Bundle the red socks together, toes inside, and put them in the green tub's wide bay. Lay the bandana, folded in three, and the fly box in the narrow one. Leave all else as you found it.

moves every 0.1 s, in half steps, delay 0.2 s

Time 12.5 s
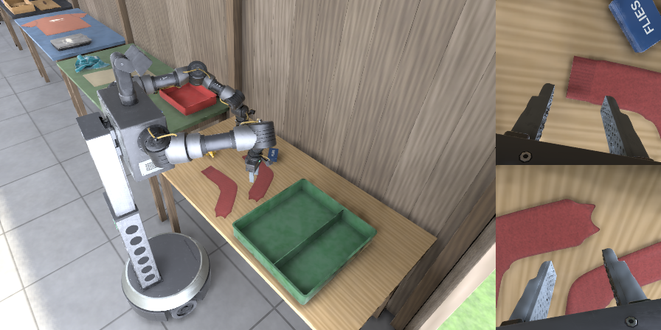C542 R510785547500600500459500409051e515678497 L503785629520597513554500416051e438684636

R509592497501498498500 L507594493501498498500
R503582495e495576504 L502584494
R499568497e493568500 L501568498e495572471
R499556497e493554503 L501556498
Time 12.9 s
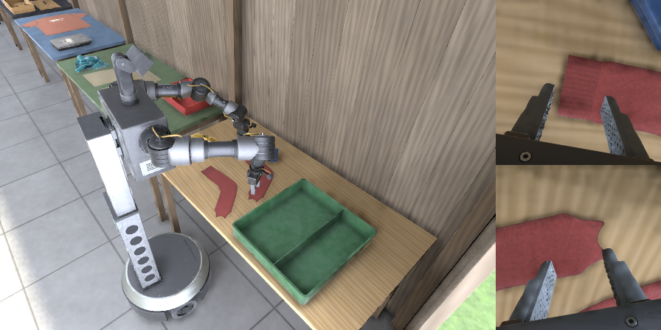C542 R513806546499600500461500408051e515695498 L505806628520597513555500416051e439704631

R502532501 L500534500
R502512501 L500512500
hold
hold
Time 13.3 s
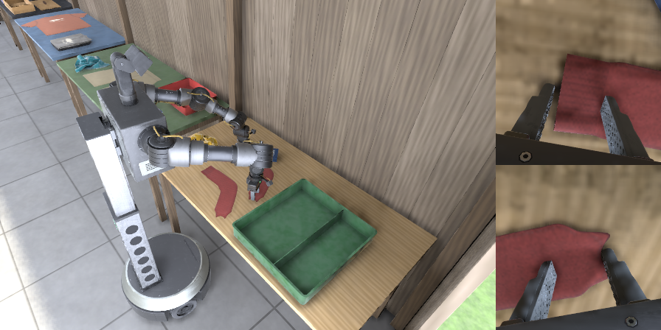C542 R513815546500600501461501408050e514706499 L506814627521597513555500416051e439715626

R503502507497500501490 L502506497501500503462
R506502513497500501490 L506506490
R508502517499500502490 L510506485
R507502514499500502490 L508506484
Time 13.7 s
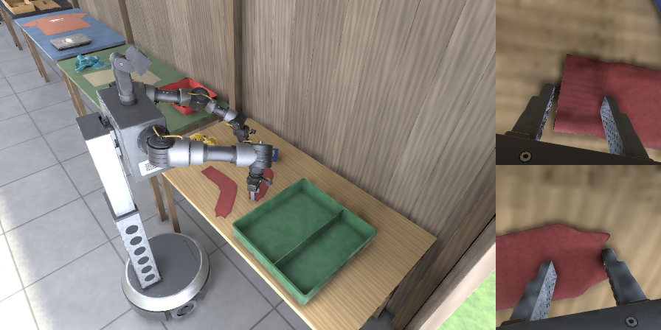C542 R513815546500600500461500408047e514706499 L506814627521597513555499416050e439715626

R505502510500500500490 L505506489
R502502504500500500490 L502506494502500501460
R501502503500500500490 L498506503502500501490
R500502500497500501490 L497506505501500503492
